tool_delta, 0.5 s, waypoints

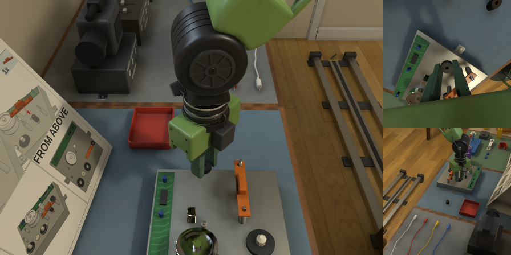R 16 474 368, 0 100 0, 69 0 73, 23. Base. Camera 540, -1 71 70, 100 1 0

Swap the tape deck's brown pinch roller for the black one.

R500500528500500527477 B500499500
